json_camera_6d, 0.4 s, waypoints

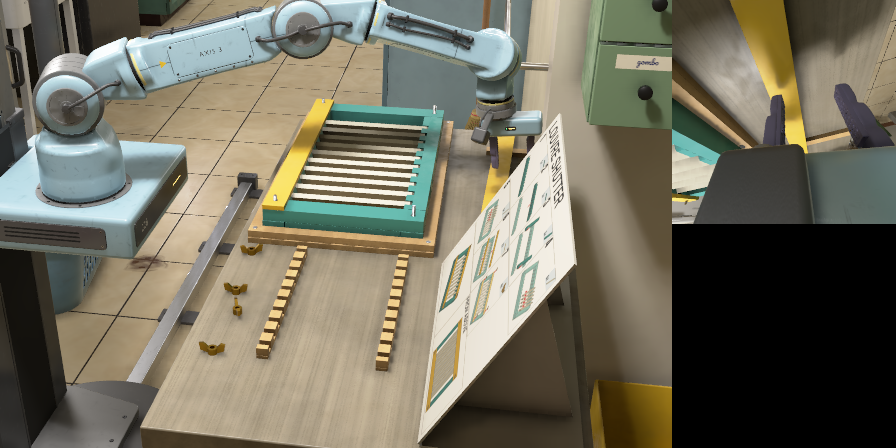R 290 -113 1734, 12 89 45, 97 -1 -25, 50. Base. Camera 773, 0 -88 -47
{"arm": {"position": [0.290, -0.113, 1.734], "rotation": [0.218, -0.462, 0.860, 0.969, -0.006, -0.248], "gripper": 0.050}, "base": [0.000, 0.000, 0.000]}

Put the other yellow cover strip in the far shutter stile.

{"arm": {"position": [0.267, -0.119, 1.737], "rotation": [0.217, -0.464, 0.859, 0.976, 0.099, -0.194], "gripper": 0.050}, "base": [0.000, 0.000, 0.000]}
